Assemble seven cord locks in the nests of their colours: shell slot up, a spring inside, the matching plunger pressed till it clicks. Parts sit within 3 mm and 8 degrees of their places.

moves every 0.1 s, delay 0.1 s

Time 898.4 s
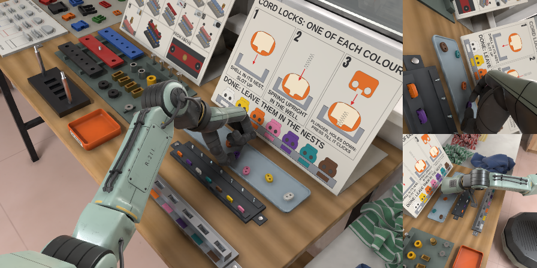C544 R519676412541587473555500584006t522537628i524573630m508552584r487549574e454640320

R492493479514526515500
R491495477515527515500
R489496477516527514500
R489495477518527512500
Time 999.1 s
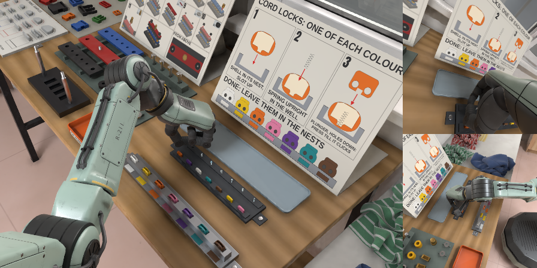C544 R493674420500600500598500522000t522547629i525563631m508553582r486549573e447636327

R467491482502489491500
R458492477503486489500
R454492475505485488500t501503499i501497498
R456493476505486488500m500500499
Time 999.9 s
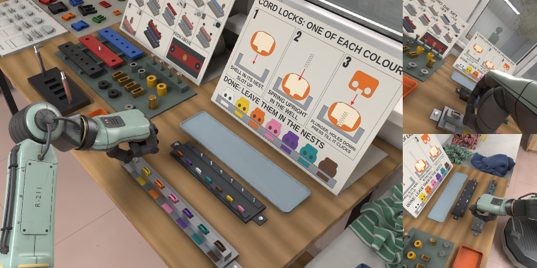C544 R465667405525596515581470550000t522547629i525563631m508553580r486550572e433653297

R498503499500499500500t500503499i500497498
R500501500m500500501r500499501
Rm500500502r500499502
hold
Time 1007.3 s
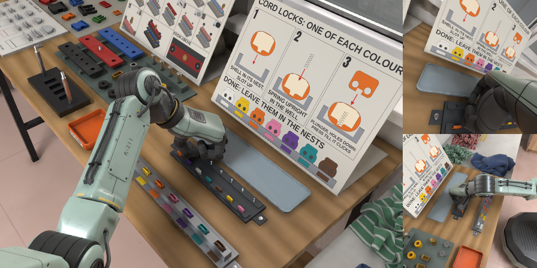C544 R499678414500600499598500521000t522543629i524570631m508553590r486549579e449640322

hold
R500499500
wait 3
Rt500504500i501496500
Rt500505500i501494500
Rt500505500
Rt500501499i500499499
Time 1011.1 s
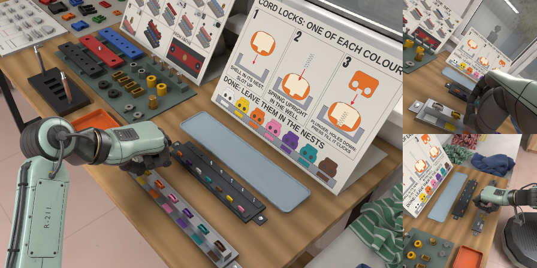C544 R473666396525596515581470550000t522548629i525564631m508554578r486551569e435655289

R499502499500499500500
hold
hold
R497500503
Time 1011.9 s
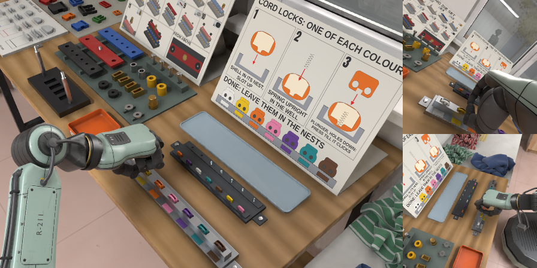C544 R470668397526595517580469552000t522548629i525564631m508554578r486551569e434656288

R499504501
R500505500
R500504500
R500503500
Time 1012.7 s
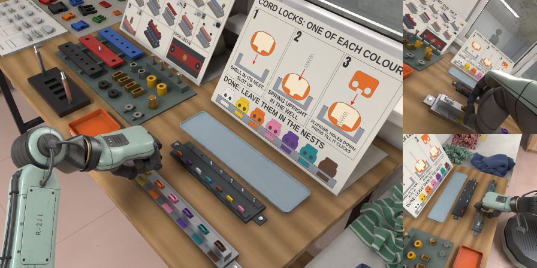C544 R469670397526595517580469552000t522548629i525564631m508554578r486551569e434656288

R499500499500500501500t501504498
R501501500497500505500
R502500501494500509500
R502500502492500511500
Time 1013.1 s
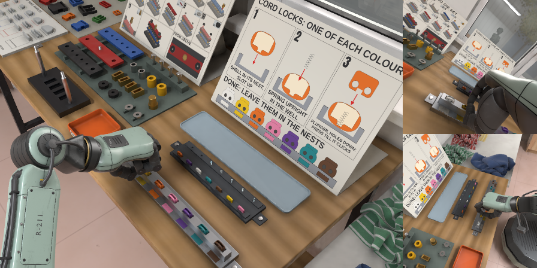C544 R468671397523596515581473552000t522548629i525564631m508554578r486551569e434655289

R503501502492500512500
R503501502493500512500
R503501502493500511500
R502502501495500507500
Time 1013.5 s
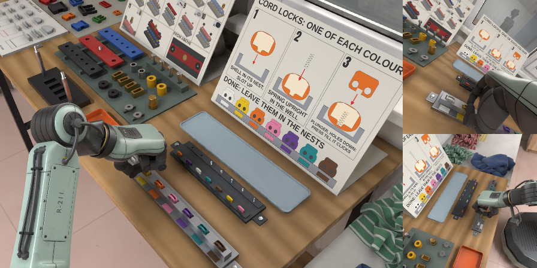C544 R469671397506600504584493554000t522548629i525564631m508554578r486551569e437653297

R501503501
R500503500
hold
hold
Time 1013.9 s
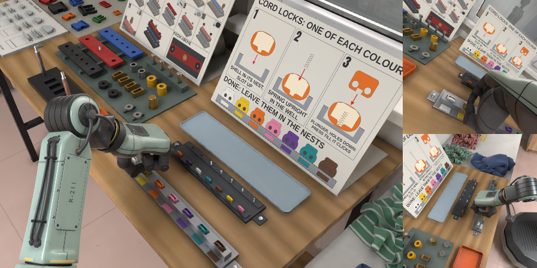C544 R469672398499600500584501554000t522548629i525564631m508554578r486551569e438652300

hold
Rt500502499i500499499m500499505r500499505
Rt500499500i500501500m500500507r500498507
Rt500496500i499504500m500500507r500498508
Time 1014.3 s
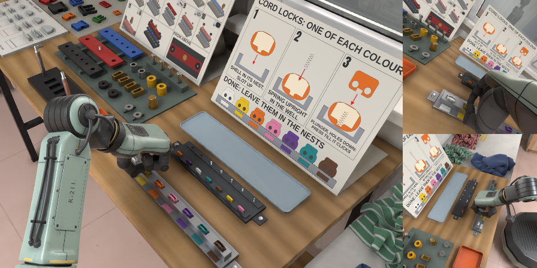C544 R469672397500600500584500554000t522548629i525564631m508553579r486550570e438652300

Rt500495500i499506500m500500506r500499505
Rt500497500r500500503
hold
Rm500500502r500500501
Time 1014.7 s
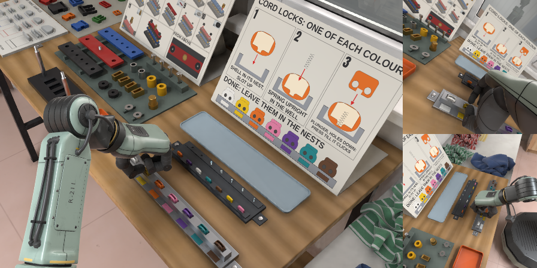C544 R469672397500600500584500554000t522543629i525569631m508553588r486548578e438652300

hold
Rr500500501
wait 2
R506495501500499500500
R515492503500498500500
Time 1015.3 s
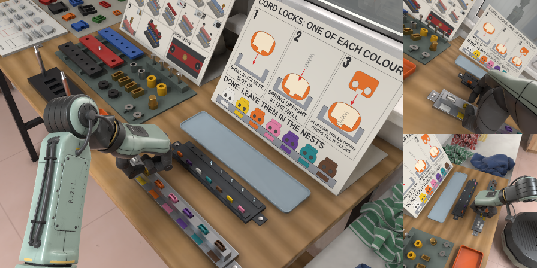C544 R469672397500600500584500554000t522543629i524570631m508553590r486549580e438652300

R529495507500496500500
R540500511500494500500
R545501512500494500500
R544501511501494500500
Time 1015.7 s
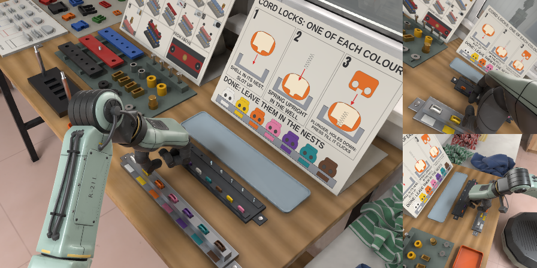C544 R480671400500600499581501559000t522543629i524570631m508553590r486549580e443650303

R534502508501496499500
R522502505501497499500
R510501503
hold
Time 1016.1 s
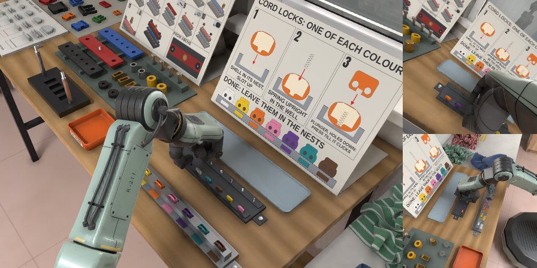C544 R495671404500600499577501564000t522543629i524570631m508553590r486549580e450648307

R500500500
hold
R499500499t500498500i500501500
R491498498500501500500t500497500i500502500
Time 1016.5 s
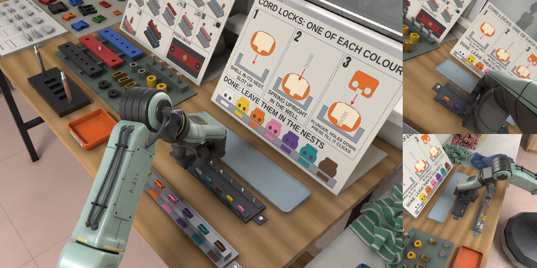C544 R496672404500600500576500565000t522543629i524570631m508553590r486549580e450648307

R481497496500502500500
R468497492500504500500
R459498489500505500500
R456498489500505500500
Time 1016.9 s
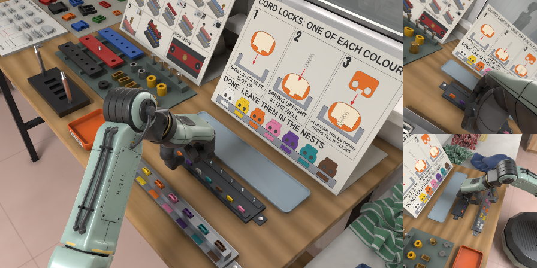C544 R488671402500600500578500562003t522540629i524572631m508553590r486549580e446650305

R459498490499504500500
R469500492499503501500
R481503495499502501500
R491502498
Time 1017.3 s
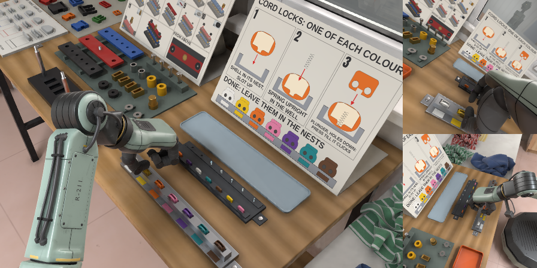C544 R471670398500600501582499557003t522540629i524572631m508553590r486549580e439652301

hold
R500500500
hold
R500501500
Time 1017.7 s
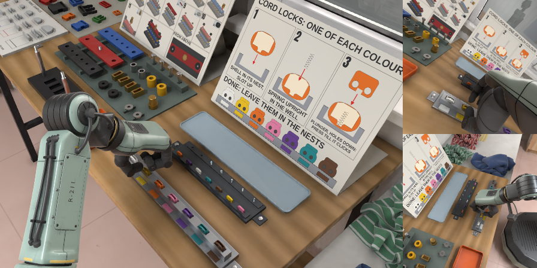C544 R469670398500600500583500556003t522540629i524572631m508553590r486549580e439652300

R500506500
R500510500
R500508500
hold
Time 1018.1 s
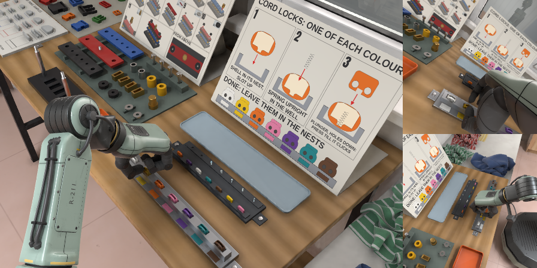C544 R469673398500600500582500557003t522540629i524572631m508553590r486549580e438652299

hold
hold
Rt500504500i500496500
Rt500506500i500495500
Ri500495500
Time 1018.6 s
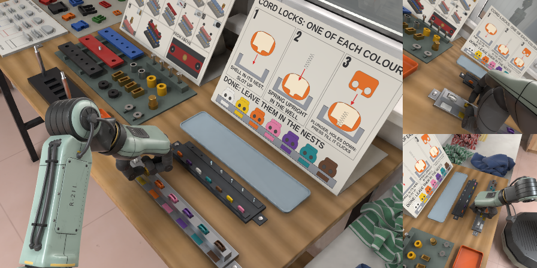C544 R469674398500600500582500557000t522542629i524570631m508553590r486549580e438652299

Rt500504500i501494500
Rt500499500i500499499
Rt501501499i501498498m500500498r500500498
Rt501503497i501497497m500499496r500500496
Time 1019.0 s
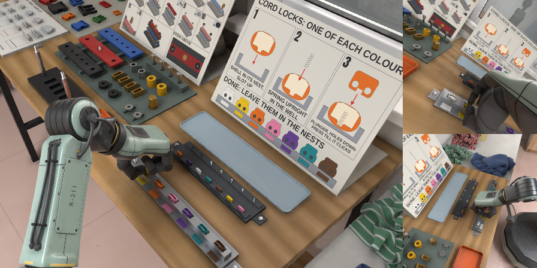C544 R469673398500600500582500557000t522545629i525566631m508553590r486549580e438652299

Rt501504498
Rm500500496r500500496
Rm500500496r500500497
Rm500500496r500500497
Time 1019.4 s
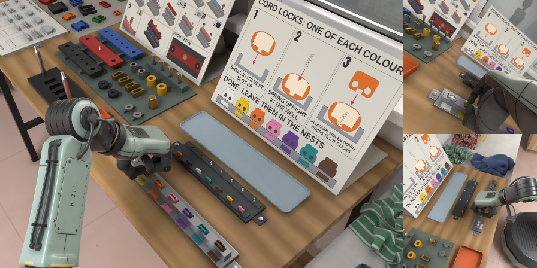C544 R469674398500600500582500557000t523545628i525566630m508552584r486549575e438652299

Rm500500496r500501497
hold
R500499500m500501497r500501497
R500498500
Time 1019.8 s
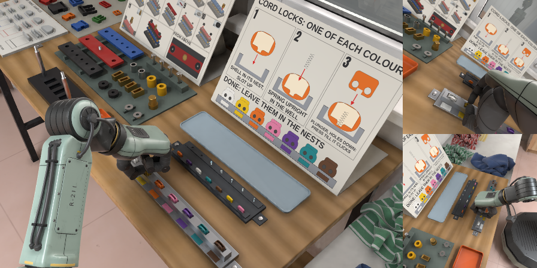C544 R469673398500600500582500557000t523545628i525566630m508553580r486550571e438652299

R500496500
R500494500
R502491501500499500500
R505488502500496500500
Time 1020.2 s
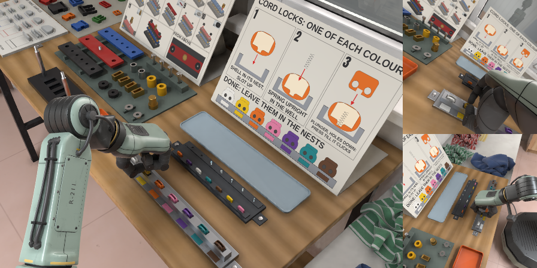C544 R469671398500600500582500557000t523545628i525566630m508553578r486550569e438652300

R513490504500489500500
R525497509500478500500
R534502512500471500500
R537504512500469500500
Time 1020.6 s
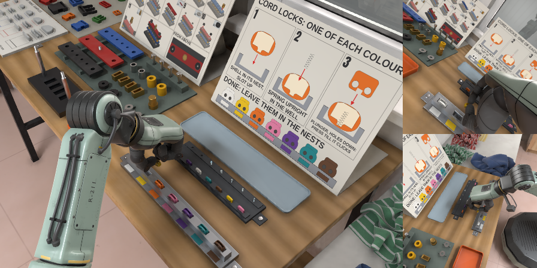C544 R477669400500600499567501575000t523545628i525566630m508553578r486550569e442651301

R537504512501469500500
R536504512502469500500
R536504512501469501500
R537504513501469501500
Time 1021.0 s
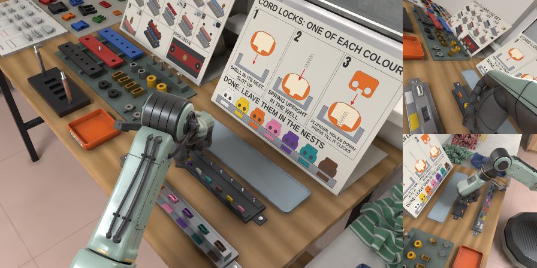C544 R492671406500600499525501597000t523545628i525566630m508553578r486550569e453649304

R536504512501470500500
R533504511501472500500
R529503510501475500500
R526503509501478500500
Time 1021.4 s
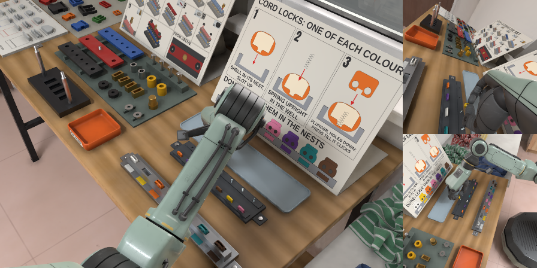C544 R507673411500600499481501598000t523545628i525566630m508553578r486550569e468639314

R523502508500481500500
R520502507500483500500
R519502506501484500500
R516505505501486500500
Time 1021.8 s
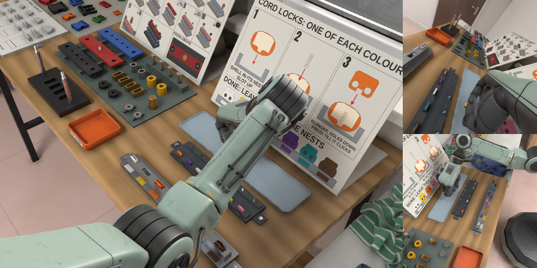C544 R517674414500600500453500588000t523545628i525566630m508553578r486550569e481627322

R512508504500490500500
R506507502500495500500
R502502501
R500500500
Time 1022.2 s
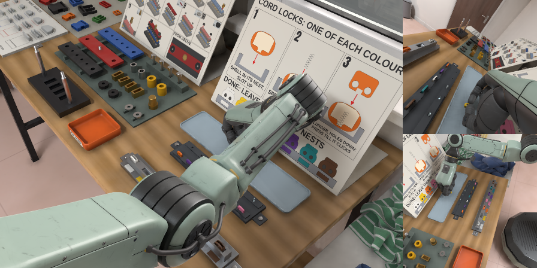C544 R521676416500600500442500582000t523545628i525566630m508553578r486550569e488616328

hold
hold
R500503500
R500505500
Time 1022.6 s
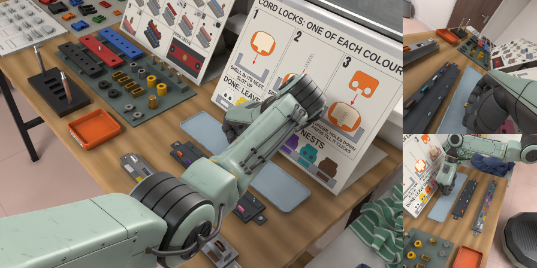C544 R522677416500600500443500582000t523545628i525566630m508553578r486550569e488616328

R500504500
hold
hold
Rt500502499i500498500r500501500
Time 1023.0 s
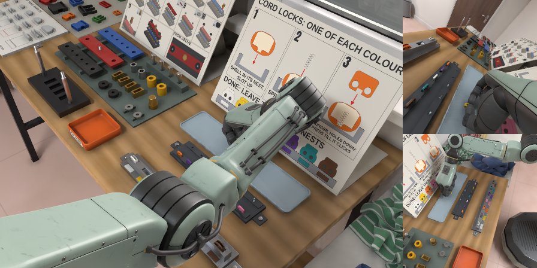C544 R522678416500600500443500582000t523545628i525566630m508553578r486550569e488616328

Rt500501500i500499500r500501500
Rt500499500i500501500r500499500
Rr500499500
Rt500498500i500502500
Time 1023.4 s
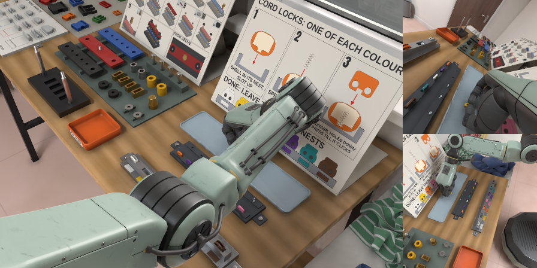C544 R522678416500600500443500582000t522545628i525567631m508553578r486550569e488616328

Rt500498500i500502500
Rt500495500i499505500m500499504r500499503
Rt500492500i499508500m500500507r500499507
Rt500492501i499508500m500500507r500499507
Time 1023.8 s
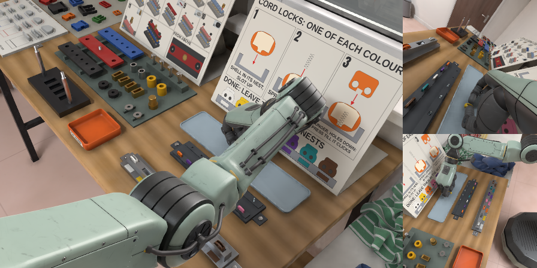C544 R522678416500600500443500582002t522541629i525571631m508553581r486549571e488616328

Rt500495500m500500506r500500506
Rm499500504
Ri499501500r500500502
Rm500500502
Rr500500501
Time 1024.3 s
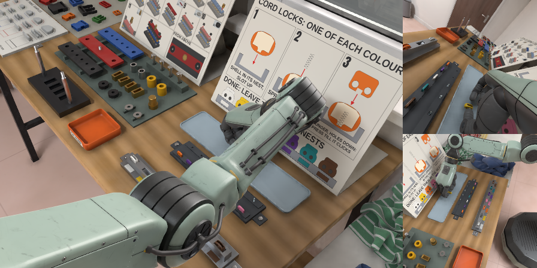C544 R522678416500600500443500582011t522534628i524578631m508553588r486549579e488616328

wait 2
R497500502
R495500505
R495499506
R496499505
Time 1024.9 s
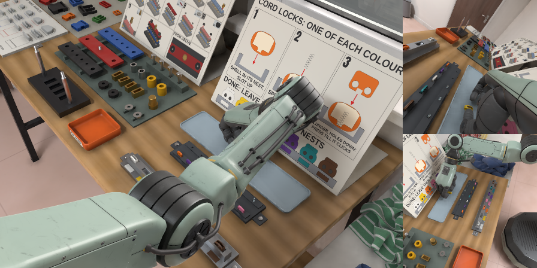C544 R520678417500600500443500582012t522534628i523578631m508553590r486549580e488616329

R497499503
R498499503500499500500
R498499503
R498498503
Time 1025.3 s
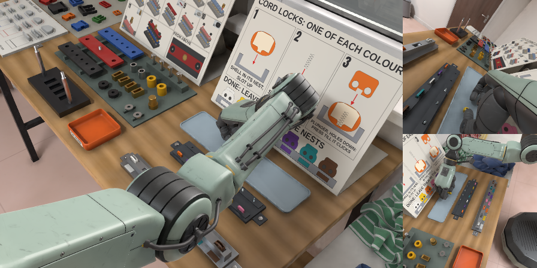C544 R519678419500600500442500582012t522534628i523578631m508553590r486549580e487615330

R497499502
R497499502
R498500502
R498499502
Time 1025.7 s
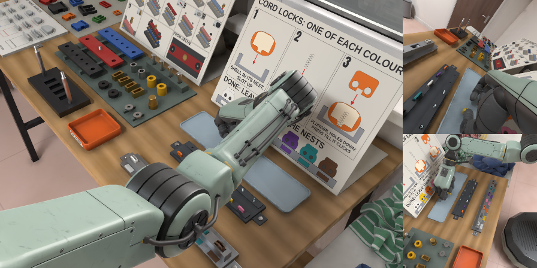C544 R518677420500600500442500581012t522534628i523578631m508553590r486549580e487614331

R498496502
R499495501
R500496500
hold
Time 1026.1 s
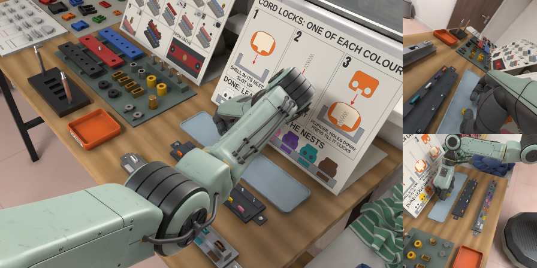C544 R517676421500600500442500581012t522534628i523578631m508553590r486549580e487614331

hold
R502494499501505498500
R504489497502511496500
R504490494503515494500
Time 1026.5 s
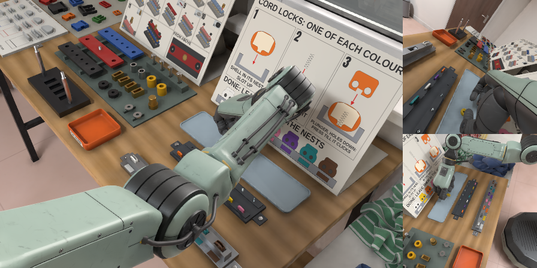C544 R518675420501600501444500583012t522534628i523578631m508553590r486549580e486616330

R504494493504517493500
R505497493503519492500
R507496493503522490500
R508495493503526488500
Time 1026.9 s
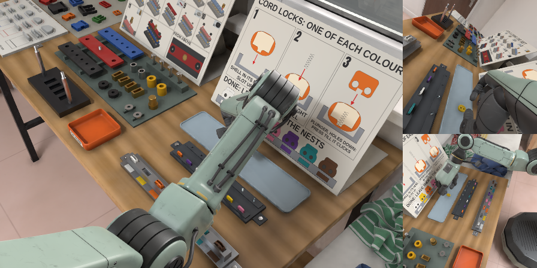C544 R520671418512599504467500594012t522534628i523578631m508553590r486549580e478630321

R507494492501528487500
R508494492500528487500
R509495493499528486500
R509495494497527487500
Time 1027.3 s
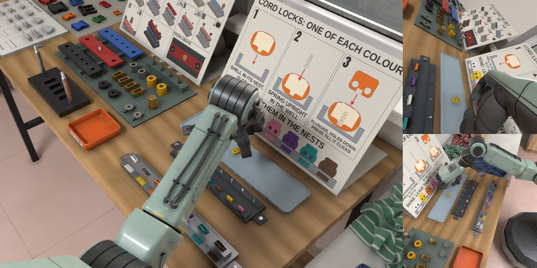C544 R525669414529596498508500600012t522534628i523578631m508553590r486549580e467639315

R509495495495527487500
R509495495494528487500
R510494495493529488500
R510494495492529488500
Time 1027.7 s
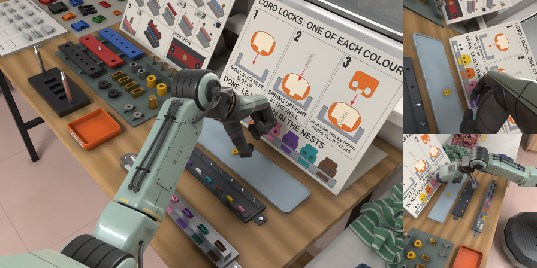C544 R530666410541588477548500588012t522534628i523578631m508553590r486549580e461638320

R510495496491525490500
R508496496492521492500
R508496496493519494500
R507497497493516495500
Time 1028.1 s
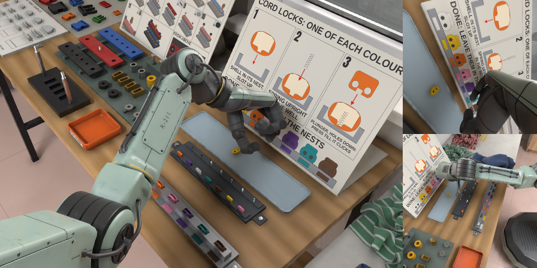C544 R534664407539579452577500563012t522534628i523578631m508553590r486549580e460628333

R506497498494513496500
R505499498495512497500
R503499498497508498500
hold
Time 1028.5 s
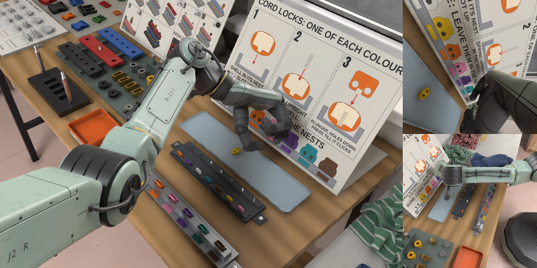C544 R536663405531572437589500545012t522534628i523578631m508553590r486549580e463614344

hold
hold
R497501502506499504500
R494503504513498507500
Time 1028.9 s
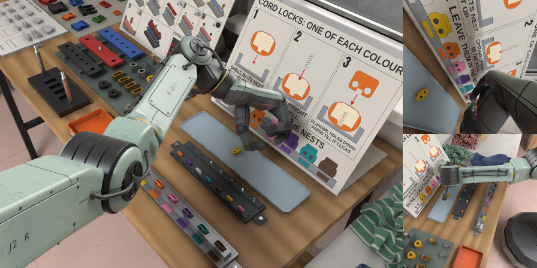C544 R536663405530571436590500543012t522534628i523578631m508553590r486549580e464612345

R492504504517497508500
R490505505520497510500
R489507506522497512500
R489509507524497513500
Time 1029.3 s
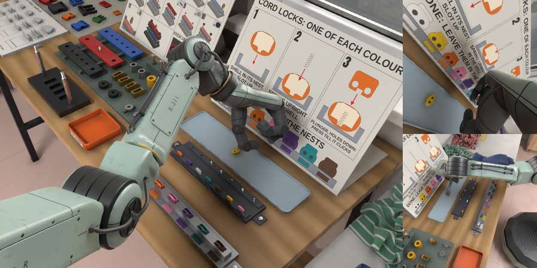C544 R533665408523587457589500546012t522534628i523578631m508553590r486549580e463624336

R488511508526497515500
R488512508527496516500
R487512507528496517500
R487513507528496517500
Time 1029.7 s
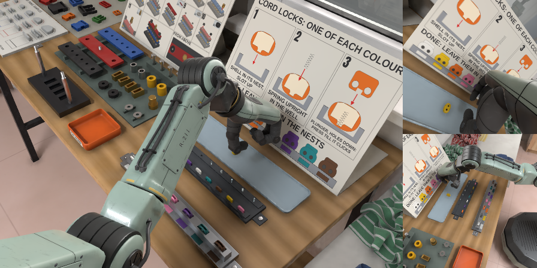C544 R526670413504600493586500551012t522534628i523578631m508553590r486549580e464635323

R488514508526497517500
R491513506521498514500
R495512504514498509500
R498508502507499505500
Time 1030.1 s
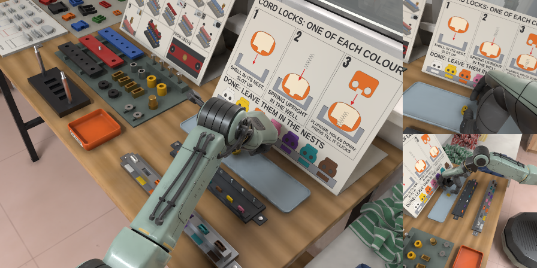C544 R520675418480594529583500556012t522534628i523578631m508553590r486549580e464643310

hold
hold
hold
R500504500
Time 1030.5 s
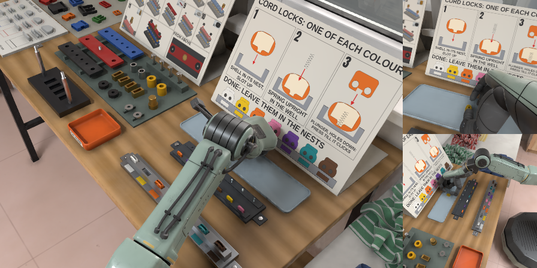C544 R519677418476591535583500556012t522534628i523578631m508553590r486549580e464644308

R499508500
R499509500
R500508500
R500504500
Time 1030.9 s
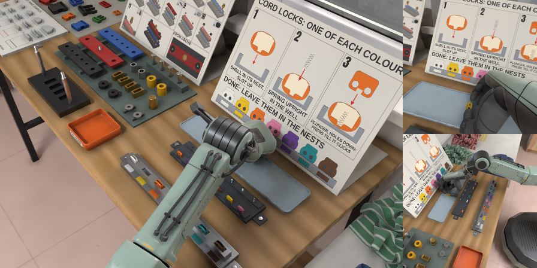C544 R519680418476591534583500556012t522534628i523578631m508553590r486549580e463644307

hold
hold
Rt500501500i500498500
Rt500505500i501495500
hold
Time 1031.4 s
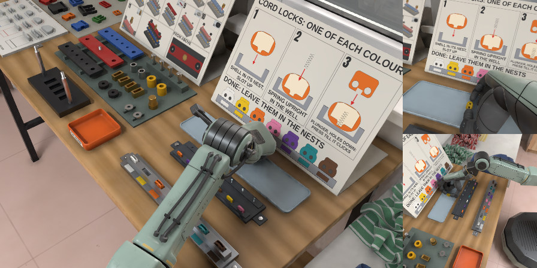C544 R519681418476591535583500556011t522535628i523577631m508553590r486549580e463645307

Ri501495500
Rt500498500i500499500
Rt500500499i500497498m500500498r500500498
Rm500499496r500500496
